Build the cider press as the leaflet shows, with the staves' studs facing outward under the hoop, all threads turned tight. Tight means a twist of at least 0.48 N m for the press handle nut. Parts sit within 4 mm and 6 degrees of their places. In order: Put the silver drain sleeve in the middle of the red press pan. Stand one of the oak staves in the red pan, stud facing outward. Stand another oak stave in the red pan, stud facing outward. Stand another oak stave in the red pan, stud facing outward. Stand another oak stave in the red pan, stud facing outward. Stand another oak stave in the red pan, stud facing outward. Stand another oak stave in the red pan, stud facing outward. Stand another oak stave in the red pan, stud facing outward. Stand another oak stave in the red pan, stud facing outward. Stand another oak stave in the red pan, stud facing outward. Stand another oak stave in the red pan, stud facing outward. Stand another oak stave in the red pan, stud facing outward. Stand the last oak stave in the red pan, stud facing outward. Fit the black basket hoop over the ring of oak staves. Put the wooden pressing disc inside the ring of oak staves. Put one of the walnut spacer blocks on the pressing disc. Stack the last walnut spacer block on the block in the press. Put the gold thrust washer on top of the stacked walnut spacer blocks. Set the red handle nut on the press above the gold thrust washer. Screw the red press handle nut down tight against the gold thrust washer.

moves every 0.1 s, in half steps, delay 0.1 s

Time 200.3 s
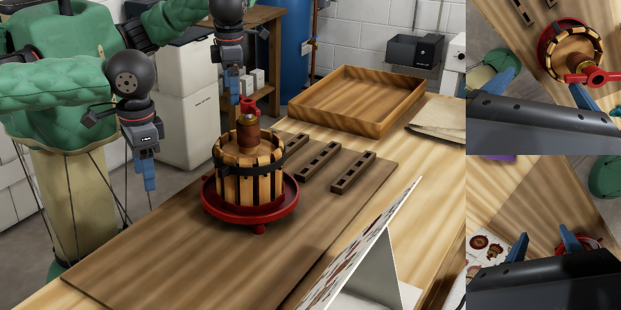C530 R453632462500600500459500591062e327588473 L500621544500600499512499401110e527560669

L588500477502496501500e508528471
L563502435e495522430
L524500409501498498500e485516402
L474498416e476508402
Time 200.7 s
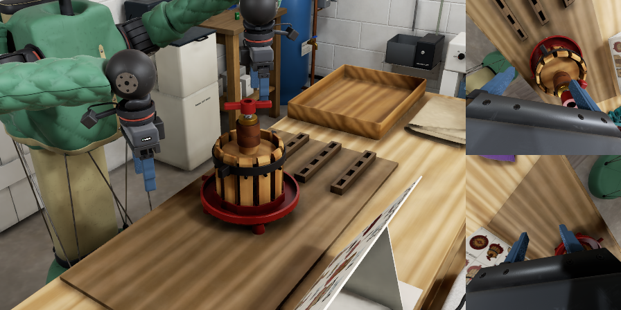C530 R453632461500600500459500591062e327589473 L513622533499600501514501401109e526563660

L434498433498496499500e471500413
L413498477498496499500e477492450
L406496523e489488487
L427496564e505492526
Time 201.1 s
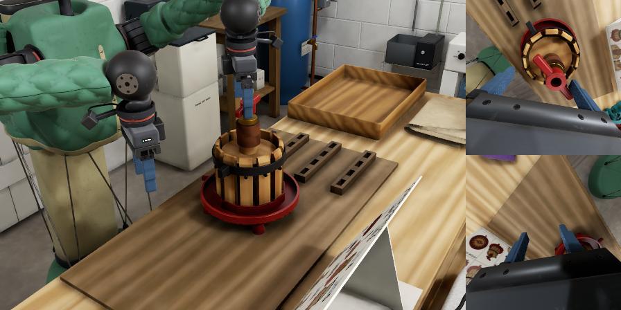C530 R453632461500600500459500591062e327588473 L497622527500600500516500401110e522560652

L465498592500498500500
L513498593
L557498577499498502500
L583500537e522526531
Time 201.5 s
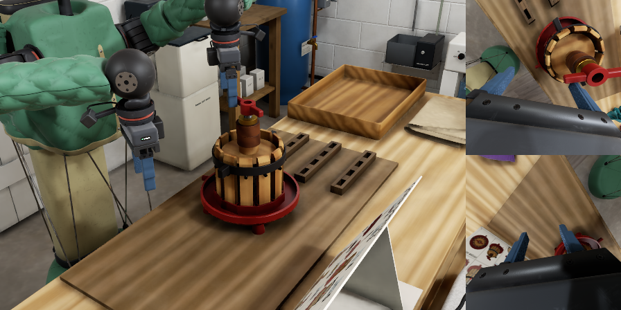C530 R453632462500600500459500591062e327588473 L497622543500600500517500401110e526560667

L593500494502496501500e511524491
L571500450e498520441
L538500417e489518409
L493498410500498500500e479510400
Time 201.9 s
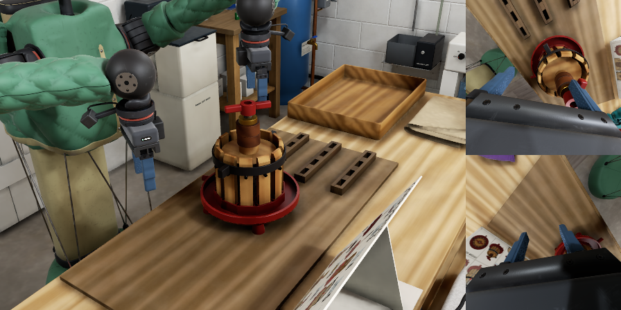C530 R453632461500600500459500591062e327588473 L512622535499600501518501402109e526563661

L449500423498496499500e473504407
L417498462
L403496505499498498500
L421494550e499490512
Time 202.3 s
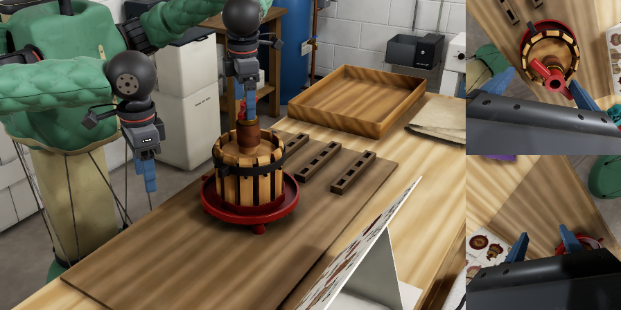C530 R453632461500600500459500591062e327588473 L498623526500600500521500402110e522560651

L451496584499498502500e511494547
L498498595499498502500e522506567
L541498587e528518568
L575500551500498500500e525526543
